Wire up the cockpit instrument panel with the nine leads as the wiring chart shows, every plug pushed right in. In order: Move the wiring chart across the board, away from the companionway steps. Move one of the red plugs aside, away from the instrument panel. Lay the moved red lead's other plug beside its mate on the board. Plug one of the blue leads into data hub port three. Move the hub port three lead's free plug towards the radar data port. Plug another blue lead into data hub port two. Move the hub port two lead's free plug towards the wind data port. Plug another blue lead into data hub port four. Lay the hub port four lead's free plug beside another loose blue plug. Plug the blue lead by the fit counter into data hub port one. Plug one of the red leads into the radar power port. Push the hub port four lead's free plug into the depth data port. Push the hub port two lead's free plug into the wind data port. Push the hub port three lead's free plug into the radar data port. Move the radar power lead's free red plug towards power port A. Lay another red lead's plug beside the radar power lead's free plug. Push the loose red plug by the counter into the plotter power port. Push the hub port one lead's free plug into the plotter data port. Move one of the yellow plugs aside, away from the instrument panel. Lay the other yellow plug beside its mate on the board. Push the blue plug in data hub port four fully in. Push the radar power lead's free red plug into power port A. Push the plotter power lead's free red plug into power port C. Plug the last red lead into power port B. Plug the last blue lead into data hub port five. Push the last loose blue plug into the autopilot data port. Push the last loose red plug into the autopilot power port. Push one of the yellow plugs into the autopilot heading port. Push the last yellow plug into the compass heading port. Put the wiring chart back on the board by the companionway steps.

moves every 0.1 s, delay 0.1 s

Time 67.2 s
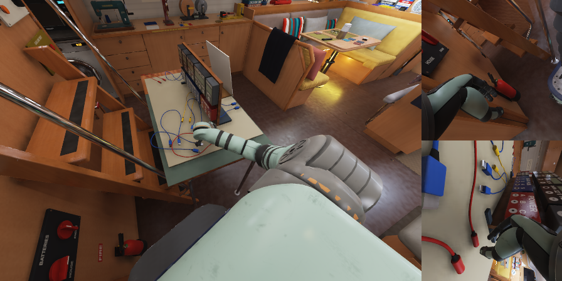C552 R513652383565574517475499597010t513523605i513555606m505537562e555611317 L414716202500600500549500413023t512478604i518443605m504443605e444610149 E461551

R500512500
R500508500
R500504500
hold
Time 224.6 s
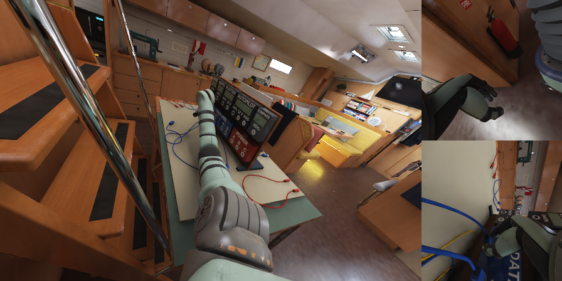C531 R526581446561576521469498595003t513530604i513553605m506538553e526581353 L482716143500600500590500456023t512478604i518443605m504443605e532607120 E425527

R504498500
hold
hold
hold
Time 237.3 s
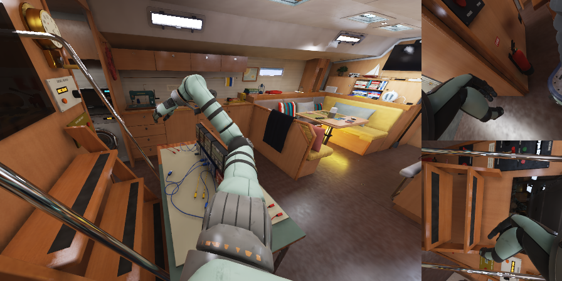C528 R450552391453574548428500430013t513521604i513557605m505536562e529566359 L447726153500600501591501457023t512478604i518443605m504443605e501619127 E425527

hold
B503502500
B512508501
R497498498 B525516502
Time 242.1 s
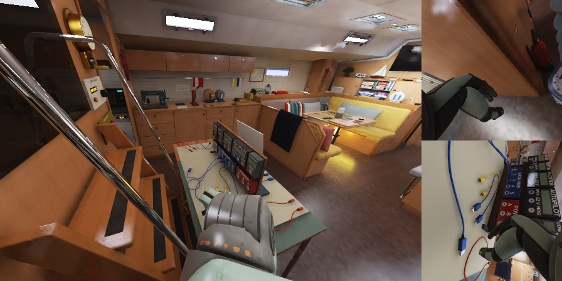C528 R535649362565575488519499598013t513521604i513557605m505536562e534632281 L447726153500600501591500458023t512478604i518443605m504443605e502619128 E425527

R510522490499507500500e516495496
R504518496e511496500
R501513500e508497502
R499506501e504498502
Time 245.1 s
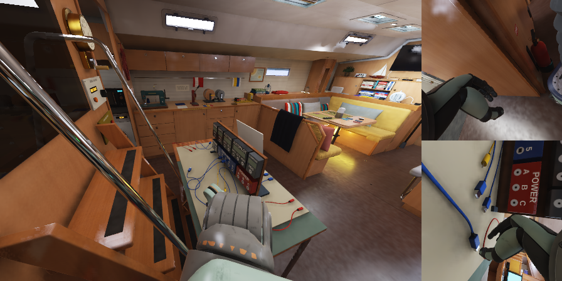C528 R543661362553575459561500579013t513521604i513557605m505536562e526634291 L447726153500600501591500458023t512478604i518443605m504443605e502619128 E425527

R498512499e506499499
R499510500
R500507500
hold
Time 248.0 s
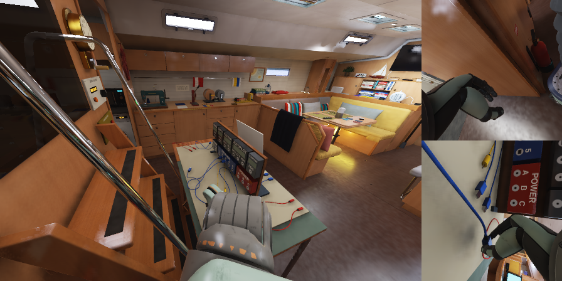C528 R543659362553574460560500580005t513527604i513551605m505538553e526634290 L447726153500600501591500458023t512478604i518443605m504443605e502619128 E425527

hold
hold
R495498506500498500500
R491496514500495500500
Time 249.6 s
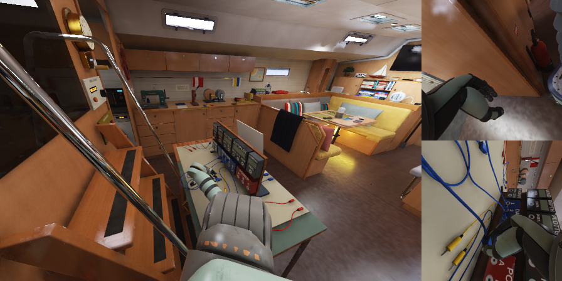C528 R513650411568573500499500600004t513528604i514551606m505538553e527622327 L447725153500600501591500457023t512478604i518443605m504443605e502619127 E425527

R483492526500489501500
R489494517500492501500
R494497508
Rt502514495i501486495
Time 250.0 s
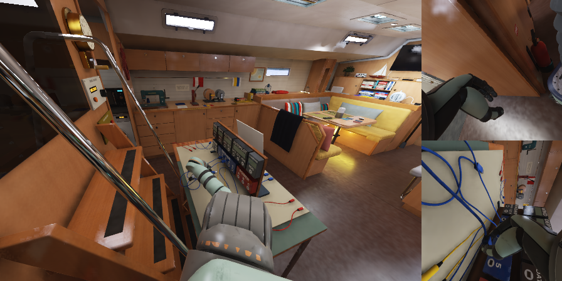C528 R507648421567574509485501599004t513528604i514551606m505538553e525616335 L447725153500600501591500457023t512478604i518443605m504443605e502619127 E425527

Rt502509497i501491497
R500498499t502507498i501493498
hold
hold
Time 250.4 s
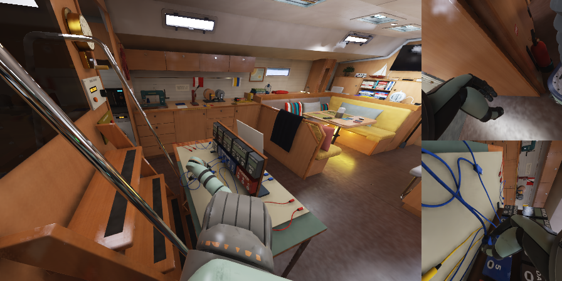C528 R507647422566574510484500599005t513527604i513551606m505538553e525615336 L447725153500600501591500457023t512478604i518443605m504443605e502619127 E425527

hold
R500498498
hold
hold
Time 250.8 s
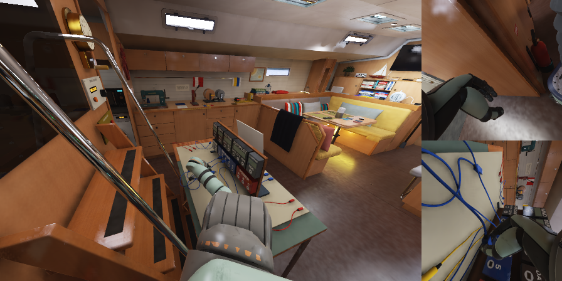C528 R507647422566574510484500599005t514527604i513551606m505538553e526615335 L447725153500600501591500457023t512478604i518443605m504443605e502619127 E425527

hold
L500500499
Re502502501 L500503499e500503500
R499497499e502506502 L500506500e500507500
Re501510501 L500509500e500510500
Re501513502 L500512499e500513500
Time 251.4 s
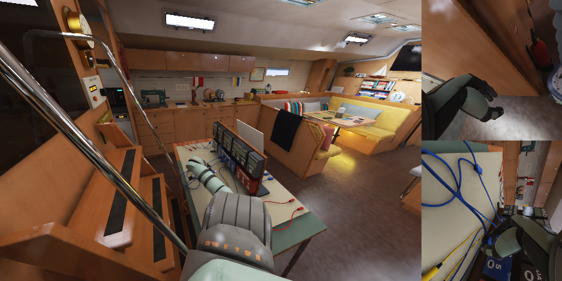C528 R507646422566574511484500599005t514527604i513551606m505538553e526615335 L448726153500600501591500458023t512478604i518443605m504443605e502619127 E425527

Re500515502 L499515499e500515500
Re499517502 L499516500e500517500
R500497500e498518503 L500517500e500518500
Re498519503 L500519500e499519500
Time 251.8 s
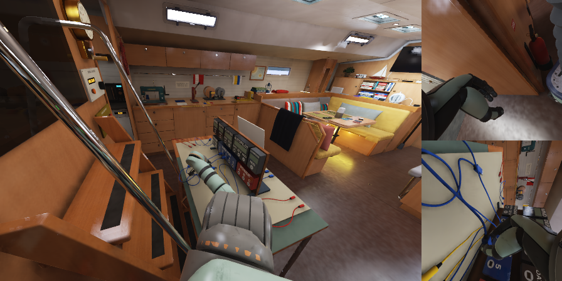C528 R510639421566574510484500599005t514527604i513551606m505538553e529614336 L450725152500600501591500458023t512478604i518443605m504443605e504619127 E425527

Rt500509497i501491497e497519503 L500519500e499519500
Rt499508498i501492498e497518504 L500518499e499518500
Re497516504 L500517499e499517501
Re497515503 L499515500e499516501
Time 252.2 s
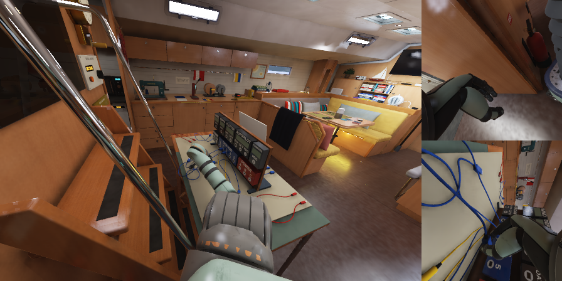C529 R513630420566574510484500599004t514528604i513551606m505538553e532614336 L454725151500600501590500457023t512478604i518443605m504443605e507619126 E425527

R500499499e497513503 L499513500e499514501
Re497511502 L499510499e499511501
Re498508502 L500507500e499508501
L500504500e499505501
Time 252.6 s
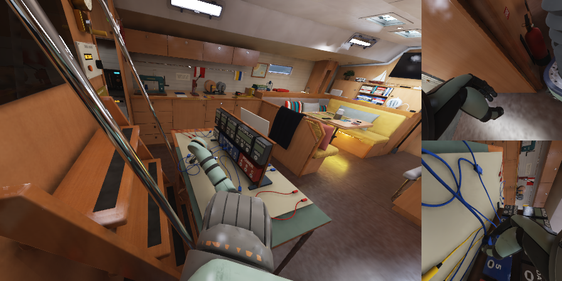C529 R517623419566574510484500599005t513528604i513552606m505538553e534612336 L457724150500600501590500457023t512478604i518443605m504443605e510617125 E425527

hold
hold
hold
R496500504500496500500 L500500500
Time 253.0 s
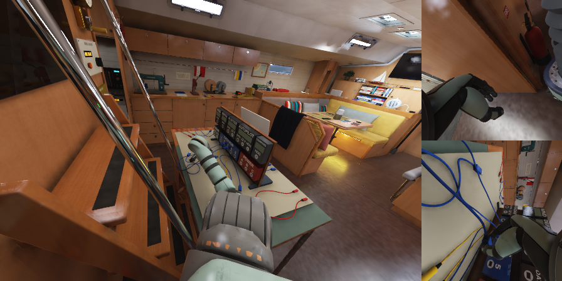C529 R518621419566574510484500599005t512528604i513552606m505538553e535611336 L458724150500600501590500457023t512478604i518443605m504443605e511617125 E425527

R491500510500491500500
R484500518500486500500
R479501525501480500500t501509497i501490496
R476501530501476500500t502511497i502488496
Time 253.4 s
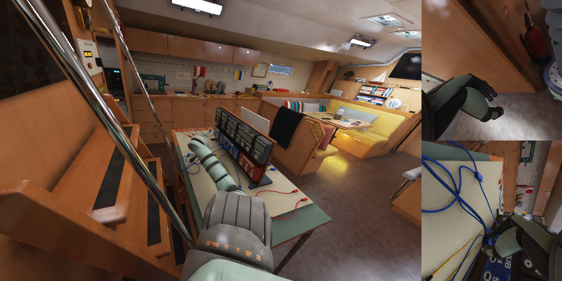C529 R514621424565574518472501596005t512528604i513552606m505538553e536608339 L458724150500600501590500457023t512478604i518443605m504443605e511617125 E425527

R474501532500474501500t502512496i502487495
R473501533500474501500t502514495i502486495
R473501532500474501500t502516494i503484494
R476502529500476501500
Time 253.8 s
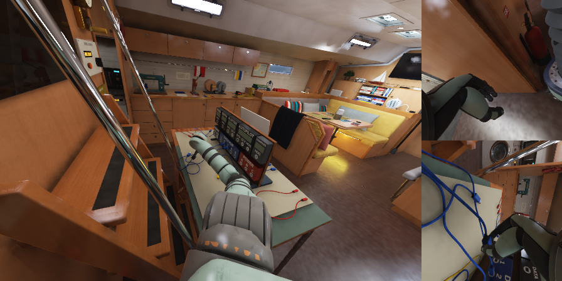C529 R502623439554574540440501580004t513528604i513551605m505538553e537598346 L458724150500600501590500457023t512478604i518443605m504443605e511617125 E425527

R481504524501480501500
R488506516501486501500
R493508508501492501500
R497511502
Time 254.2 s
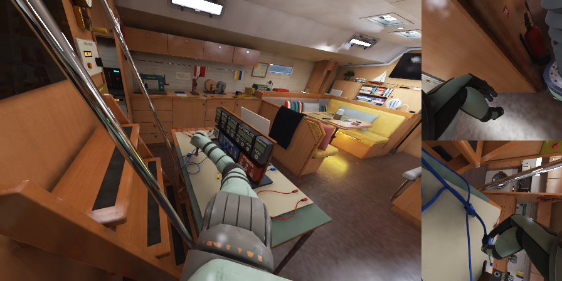C529 R494625449542574553421501561004t513528604i515551606m505538553e533591351 L458724150500600501590500457023t512478604i518443605m504443605e511617125 E425527

R499513500t502513496i501486495
R500513499t501508498i499490497
R499512499t501507498i499492497
R500513499i500492498
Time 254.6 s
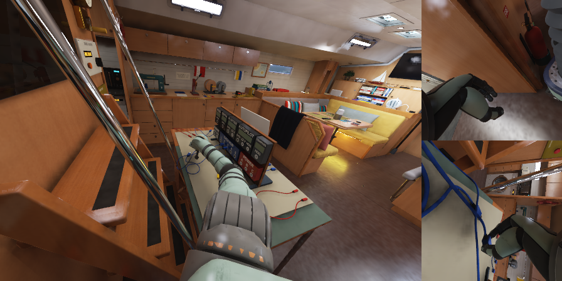C529 R493631451539574555418500557004t513528604i514551606m505538553e530593351 L458724150500600501590500457023t512478604i518443605m504443605e511617125 E425527

R500513499500499500500t500507498i501491497
R500512498
R500510498
R500507499
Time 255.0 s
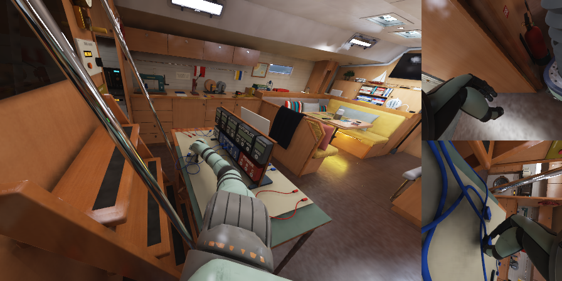C529 R493638451538574556417500556005t513527604i513551606m505538553e529594350 L458724150500600501590500457023t512478604i518443605m504443605e511617125 E425527

R500504499
R500501499
hold
Rt501509497i502490497
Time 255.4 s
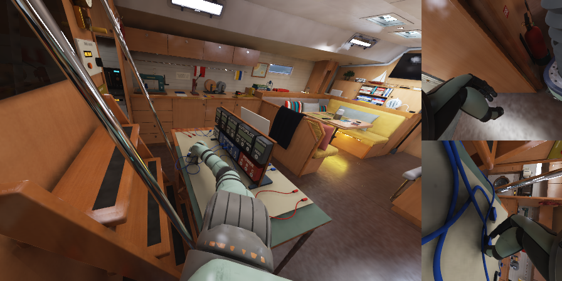C529 R493641451538574556417500556005t512527604i513551605m505538553e528595350 L458724150500600501590500457023t512478604i518443605m504443605e511617125 E425527

Rt501511497i502488496
Rt501513496i502486495
Rt502514496i503485495
Rt502515495i503484494
Rt501510497i502489496m500500502
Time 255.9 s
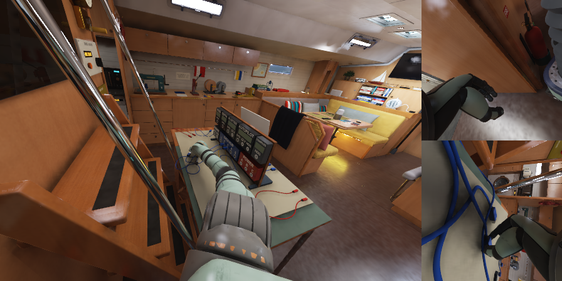C529 R493641451538574556417500556004t512527604i513551605m505538553e527595350 L458724150500600501590500457023t512478604i518443605m504443605e511617125 E425527

R500500499t501501499i500499499m500499506
Rt500495500i499505500m500499505
Rt500494500i499507500m500499507
Rt500495500i499507500
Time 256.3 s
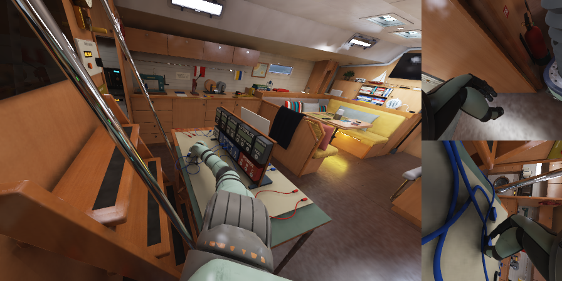C529 R493641451538574556417500556005t513526604i513551605m505537556e527595350 L458724150500600501590500457023t512478604i518443605m504443605e511617125 E425527

Rt501496500i500507500m500500504
Rt501497500
R500498499t501497501i500504501
R500493499t501500500
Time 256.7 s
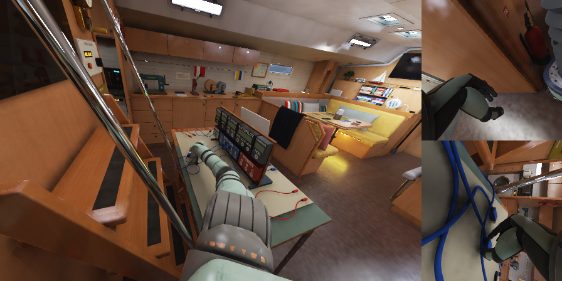C529 R493641451538574556417500556013t512522604i513557605m505536562e527595350 L458724150500600501590500457023t512478604i518443605m504443605e511617125 E425527

R500486500t501508499i501494499m500500499
R500477500t501514497i502487497m500500497
R500469499t501517495i502484495
R501466498t499495501i499503501m500500501
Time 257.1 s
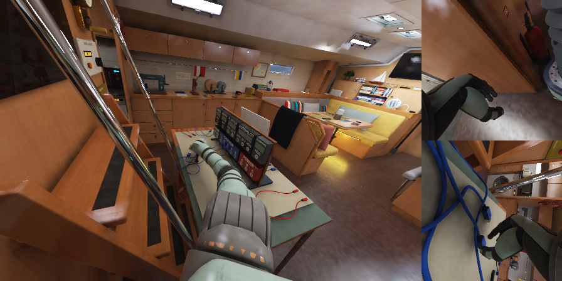C529 R493637451538574556417500556010t513524604i513556605m505536562e529594351 L458724150500600501590500457023t512478604i518443605m504443605e511617125 E425527

R500467498
R500474499t499488503
R500482500
R500490500
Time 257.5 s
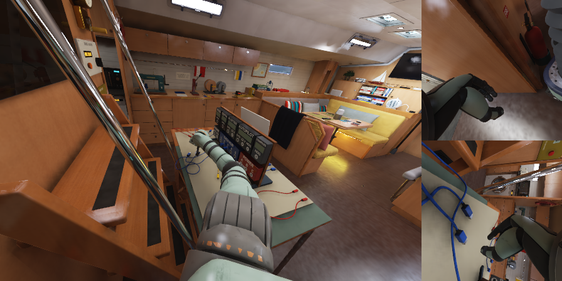C529 R493623451538574556417500556010t512524604i513556605m505536562e533589352 L458724150500600501590500457023t512478604i518443605m504443605e511617125 E425527

Ri500501500
hold
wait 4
R501498498
hold
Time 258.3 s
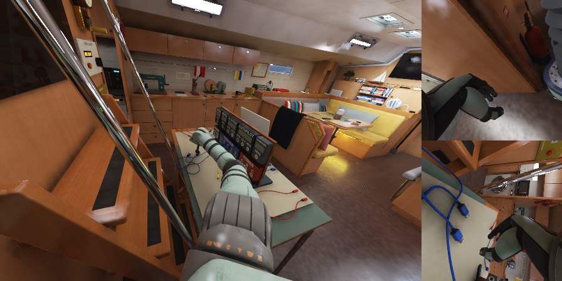C529 R493621451538574556417500556013t512522604i513557605m505536562e533588352 L458724150500600501590500457023t512478604i518443605m504443605e511617125 E425527

R500497499
hold
hold
R504497491500499501500
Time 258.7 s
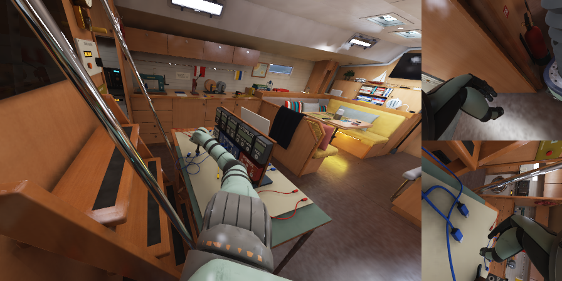C529 R493621451538574556417500556013t512522604i513557605m505536562e533588352 L458724150500600501590500457023t512478604i518443605m504443605e511617125 E425527

R509495480499498501500
R515494467498496501500
R521492456498494501500
R525491449497493501500e552505471
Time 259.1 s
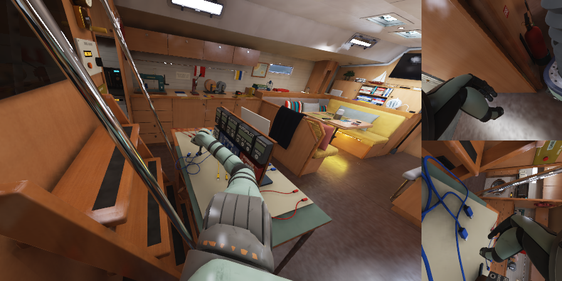C529 R497620443536575556416500554013t512522604i513557605m505536562e544590348 L458724150500600501590500457023t512478604i518443605m504443605e511617125 E425527

R526490445497493501500e550503467
R526490445497492502500e548499464
R526491446496492502500e545495462
R525492448496493501500
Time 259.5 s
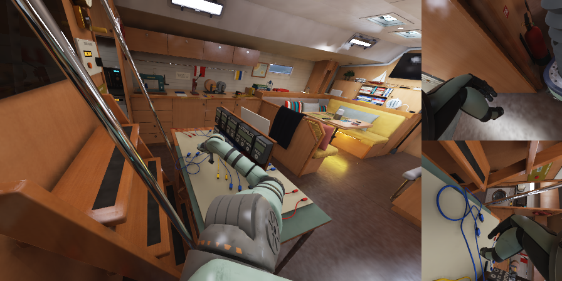C529 R507616420527578557410500544013t512522604i513557605m505536562e566591334 L458724150500600501590500457023t512478604i518443605m504443605e511617125 E425527

R522492452497494501500
R517493463497495501500
R511495476498496500500
R504498489
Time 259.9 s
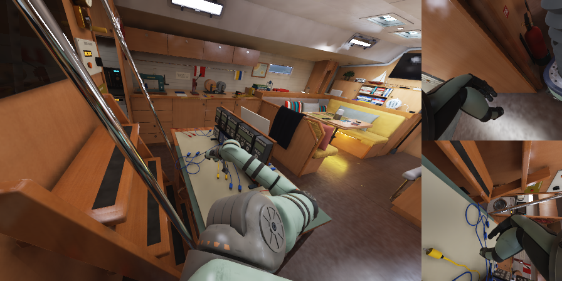C529 R517613400521580556406500535013t512521604i513557605m505536562e580587319 L458724150500600501590500457023t512478604i518443605m504443605e511617125 E425527

R501499497499500500500
hold
hold
hold
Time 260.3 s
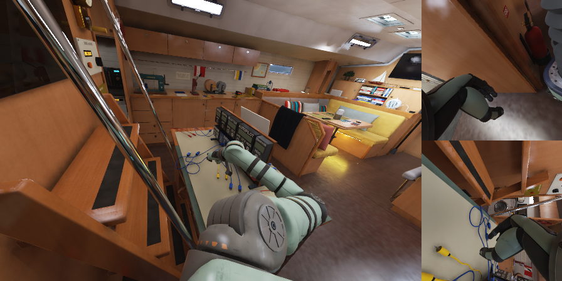C529 R518613397520581556406500534013t512521604i513557605m505536562e582586316 L458724150500600501590500457023t512478604i518443605m504443605e511617125 E425527

hold
R498499500
hold
hold
hold
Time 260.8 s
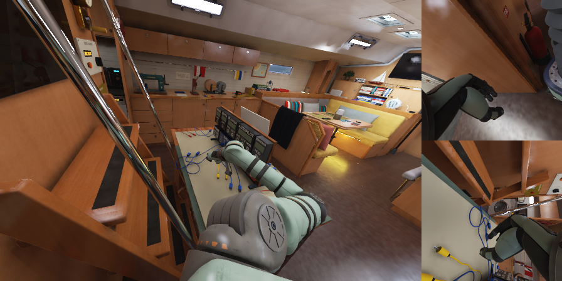C529 R518613397520581556406500534013t512521604i513557605m505536562e582586316 L458724150500600501590500457023t512478604i518443605m504443605e511617125 E425527

L499498500
R499499500e499501499 L499496500e500497500
R499500500e499500498 L499492499e500493500
Re499499498 L499489500e500490500
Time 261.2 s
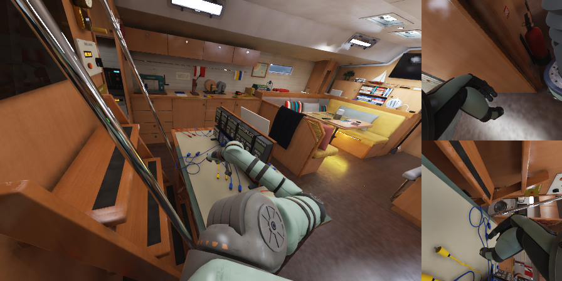C529 R517614397520581555406500534013t512521604i513557605m505536562e582588316 L457723150500600501590500457023t512478604i518443605m504443605e511617125 E425527

Re498498497 L500486500e500488500
Re498497497 L500484500e501485500
Re498496496 L500482500e501483500
Re497495496 L499481500e501482499
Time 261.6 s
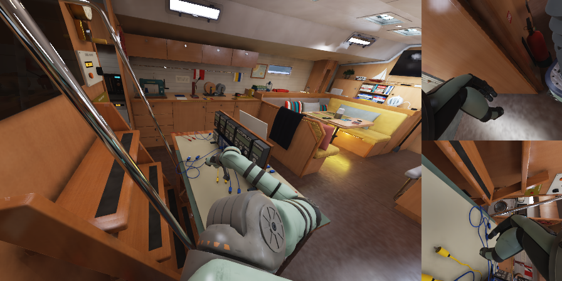C529 R514621398520581556406500534013t512521604i513557605m505536562e577594316 L454724151500600501591500457023t512478604i518443605m504443605e508619126 E425527

R499499499e497494496 L499480499500500500500e501481499
Re497494495 L500480499e501481499
Re496493495 L500480500e501481499
Re496493496 L500481500e500482500
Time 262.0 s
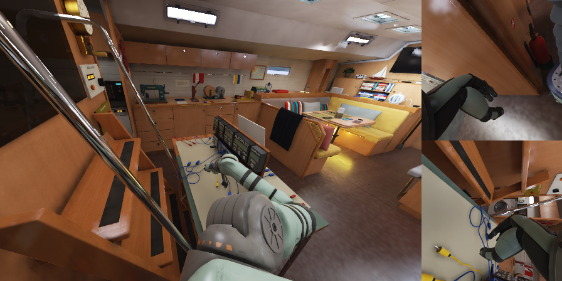C528 R510630399520581556406500534013t512521604i513557605m505536562e572600316 L450725152500600501591501458023t512478604i518443605m504443605e504620127 E425527

R499499500e496493496 L500483500e500483500
R499498500e497494497 L500485500e500486500
Re498495497 L500488500e500489500
R499498499 L500491499e500492499
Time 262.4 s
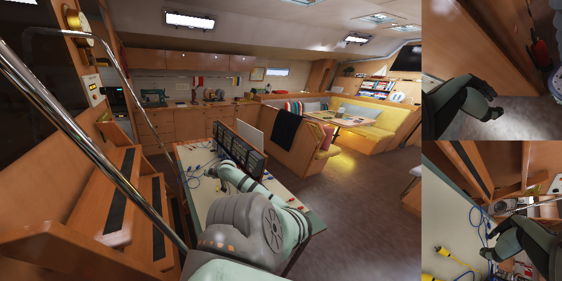C528 R507638400520581556406500534013t512521604i513557605m505536562e568605315 L447725153500600501591501458023t512478604i518443605m504443605e502620127 E425527

L499494499e500495499
Le500498500
hold
hold
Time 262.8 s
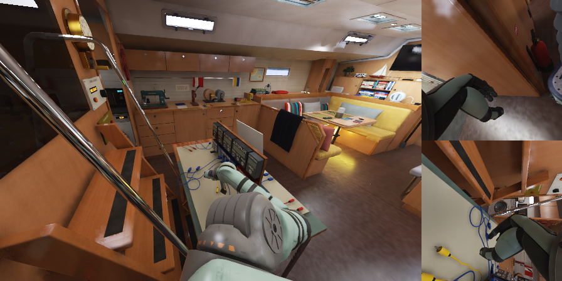C528 R507640400520581556406500534013t512521604i513557605m505536562e567606314 L447726153500600501591501458023t512478604i518443605m504443605e501619128 E425527

R506501496500499500500
R516505491500497500500
R530510485500494500500
R540515479500493500500e528477474
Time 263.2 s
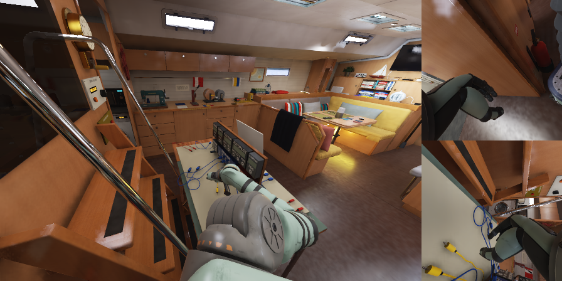C528 R512642397518581556405500530013t512521604i513557605m505536562e570604311 L447726153500600501591501458023t512478604i518443605m504443605e501619127 E425527

R542519478500493500500e526475475
R539521481499493500500e518482478
R527523487499495500500e506498482
R514524493e498508489
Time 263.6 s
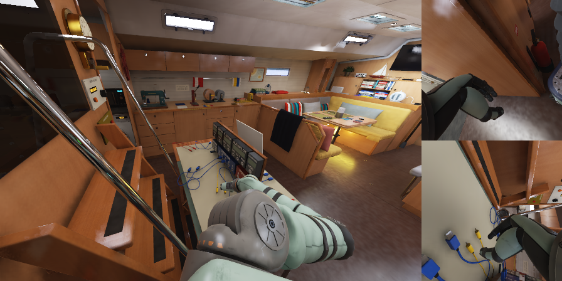C528 R529651389512581557402500520013t512521604i513557605m505536562e580595301 L447725153500600501591501458023t512478604i518443605m504443605e501619128 E425527

R505520497500499500500
R500513499
R499506500
hold
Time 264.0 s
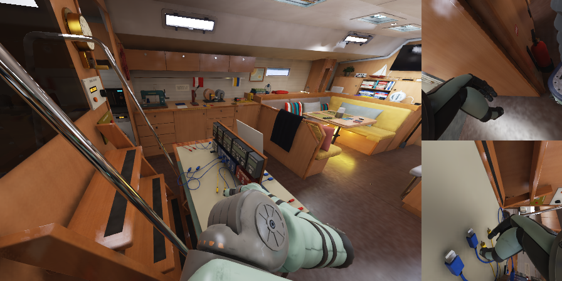C528 R532659387511581558402499519013t512521604i513557605m505536562e579598298 L447725153500600501591501458023t512478604i518443605m504443605e501619127 E425527

hold
hold
hold
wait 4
R499504500
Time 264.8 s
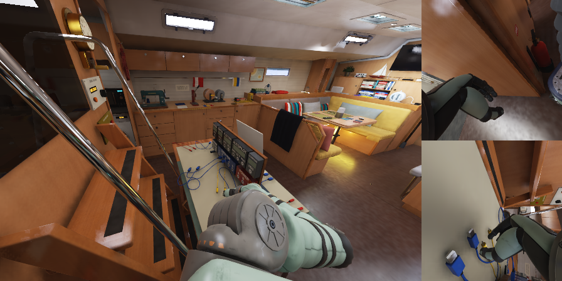C528 R531659387511581557402499519013t512521604i513557605m505536562e578598298 L447725153500600501591501458023t512478604i518443605m504443605e501619127 E425527

R499509499
R499513498500501499500
R499514498
R499511499
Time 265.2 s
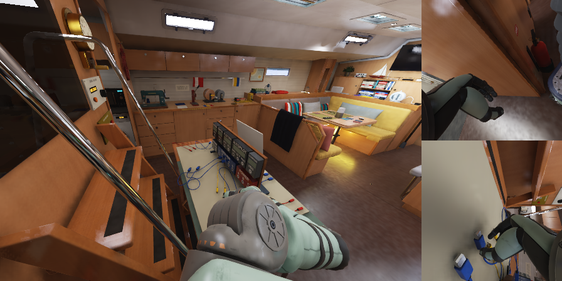C528 R531664387512581557402500520013t512521604i513557605m505536562e577600298 L447725153500600501591501458023t512478604i518443605m504443605e501619127 E425527

R499507500
hold
hold
R499500500t501503500i500498500
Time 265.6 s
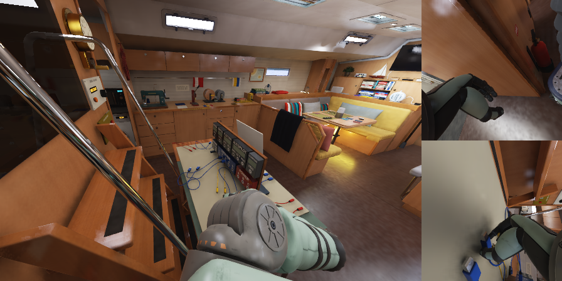C528 R531667387512581558402500520013t512522604i513557605m505536562e576602298 L447725153500600501591501458023t512478604i518443605m504443605e501619128 E425527

Rt500505500i500495500
hold
Rt501505500i501494500
Rt501505500i501493500
Ri501493500
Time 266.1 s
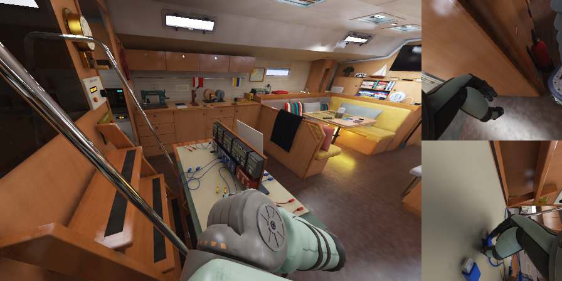C528 R531667387511581558402500520007t512526604i512555606m505536562e576602298 L447725153500600501591501458023t512478604i518443605m504443605e501619128 E425527

Rt500505500i501491499
Rt500502499i501492498
Rt501508497i502486495m500500498
Rt502514495i504481493m500500497
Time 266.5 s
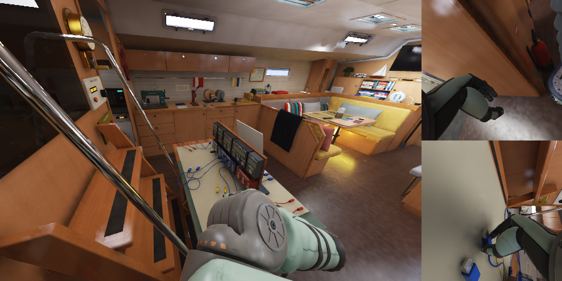C528 R531667387511581558402500520004t512528605i512553607m505536562e576602298 L447725153500600501591501458023t512478604i518443605m504443605e501619128 E425527

Rt502516494i504480492
Ri503481493m500500497
Rm500500497
hold
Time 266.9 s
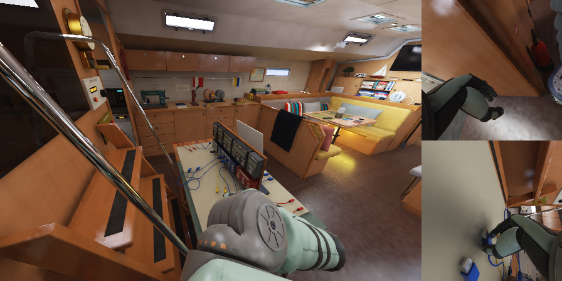C528 R531666387511581558402500520003t513529604i514552606m506537559e576602298 L447725153500600501591501458023t512478604i518443605m504443605e501619128 E425527

Rm500500497
hold
R500497501
R500492501m500500498
R500483500t502513496i503484494m500500498
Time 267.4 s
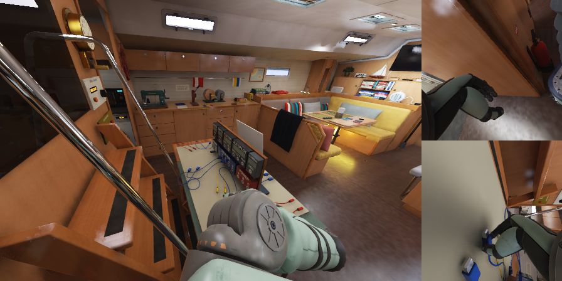C528 R531667387511581558402500520003t513529604i513552606m506537556e576602298 L447725153500600501591501458023t512478604i518443605m504443605e501619128 E425527

R499475499500499500500t501508498i502489497
R496471498500496500500t501507498i502491497m500501499
R492471496500492500500t501509497i501490497m500501499e509484502
R487475493500484500500e504492501
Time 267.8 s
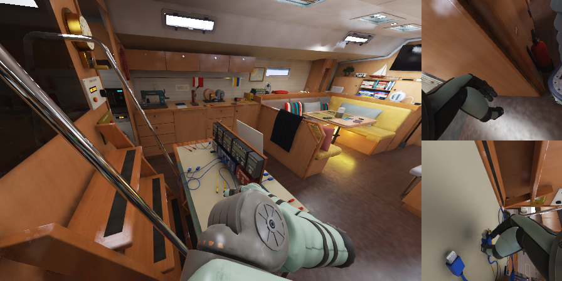C528 R531657386510581558401500517004t513528605i513551606m506537554e580596298 L447725153500600501591501458023t512478604i518443605m504443605e501619127 E425527

R483481491500477500500t501511497i501489497e501497504
R480486489500472500500t501513496i502487496e500497508
R479488489500470500500t502514495i503485495
R478489489500470501500t502516495i503484494
